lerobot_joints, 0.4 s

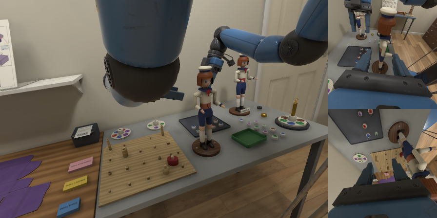R joints 14 17 90 27 -105 -81, 550 -234 992, 11 42 -90, -96 26 0, 53. L joints -7 23 63 68 -99 78, 501 -41 1010, -29 -89 -35, -94 33 -7, 60. Torso joints 806. Base. Camera 56 286 1173, 80 -47 -37, -54 -83 -11
{"right_j1.pos": 14.1, "right_j2.pos": 17.5, "right_j3.pos": 89.6, "right_j4.pos": 26.5, "right_j5.pos": -104.9, "right_j6.pos": -81.3, "right_grip.pos": 56, "left_j1.pos": -6.8, "left_j2.pos": 22.9, "left_j3.pos": 62.7, "left_j4.pos": 68.1, "left_j5.pos": -99.0, "left_j6.pos": 77.7, "left_grip.pos": 64, "t1.pos": 806.4, "forward.pos": 0.0, "left.pos": 0.0, "turn_left.pos": 0.0}

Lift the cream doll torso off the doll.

{"right_j1.pos": 14.1, "right_j2.pos": 17.4, "right_j3.pos": 89.6, "right_j4.pos": 26.5, "right_j5.pos": -104.8, "right_j6.pos": -81.2, "right_grip.pos": 56, "left_j1.pos": -6.1, "left_j2.pos": 19.6, "left_j3.pos": 63.0, "left_j4.pos": 72.9, "left_j5.pos": -96.4, "left_j6.pos": 80.1, "left_grip.pos": 64, "t1.pos": 806.5, "forward.pos": 0.0, "left.pos": 0.1, "turn_left.pos": 0.0}
